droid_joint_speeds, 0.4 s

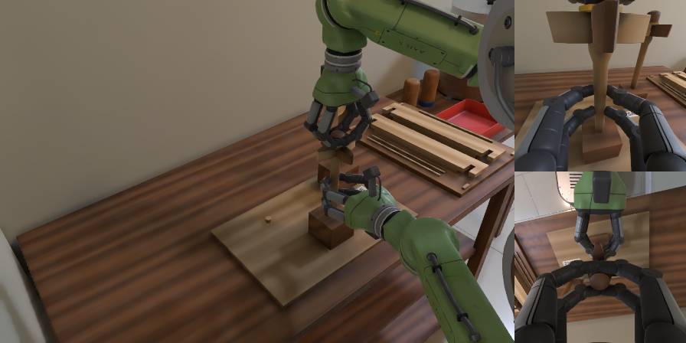R joints -42 15 79 14 52 -137 1, 462 143 1030, 0 0 -100, -4 100 0, 0, tips 19 -6 129, 18 4 129, -18 5 129, -18 -5 129. L joints -23 -39 9 115 103 28 -23, 459 141 926, 98 0 -22, 0 -100 0, 10, tips 18 12 145, 18 -13 146, -18 -13 145, -18 13 145. Torso joints 753. Base. Camera -97 543 1466, 74 -31 -59, -42 -91 -5

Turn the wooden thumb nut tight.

[0.00, 0.00, -0.03, 0.04, 0.02, -0.04, 1.99, 1.00, 0.000, 0.000, 0.000, 0.000, -0.003, -0.001, 0.000, 0.000, 0.000, 0.000, 0.000, 0.000, 0.00, 0.00, 0.00, 0.01, 0.01, 0.00, -0.01, 1.00, 0.000, 0.000, 0.000, 0.000, 0.000, 0.000, 0.000, 0.000, 0.000, 0.000, 0.000, 0.000, -0.002, 0.000, 0.000, 0.000]
